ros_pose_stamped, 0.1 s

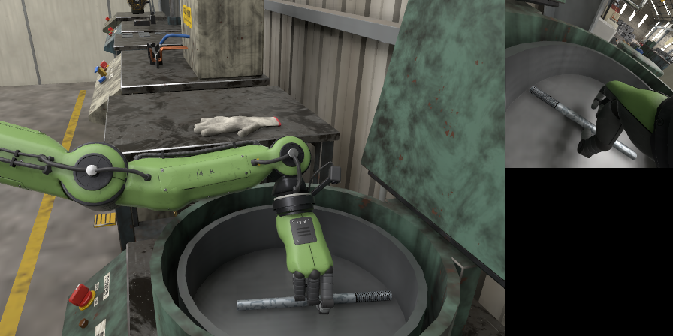R 340 -763 18, 5 -5 -100, -78 -62 -1, 28, tips 16 17 106, 16 77 107, 6 44 75, -10 40 67. Camera -163 -931 486, 79 44 -42, 49 -87 1
pose: {position: {x: 0.3403, y: -0.7632, z: 0.0181}, orientation: {x: 0.901, y: -0.433, z: 0.034, w: 0.012}}
gripper: {position: 0.0279}
thumb: {thumb_x: 0.0160, thumb_y: 0.0172, thumb_z: 0.1065}
index: {index_x: 0.0162, index_y: 0.0765, index_z: 0.1073}
middle: {middle_x: 0.0061, middle_y: 0.0437, middle_z: 0.0746}
ring: {ring_x: -0.0101, ring_y: 0.0402, ring_z: 0.0665}

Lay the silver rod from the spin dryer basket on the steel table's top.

pose: {position: {x: 0.3405, y: -0.7628, z: 0.0158}, orientation: {x: 0.900, y: -0.433, z: 0.033, w: 0.012}}
gripper: {position: 0.0211}
thumb: {thumb_x: 0.0170, thumb_y: 0.0222, thumb_z: 0.1065}
index: {index_x: 0.0172, index_y: 0.0715, index_z: 0.1073}
middle: {middle_x: 0.0061, middle_y: 0.0437, middle_z: 0.0747}
ring: {ring_x: -0.0101, ring_y: 0.0402, ring_z: 0.0666}
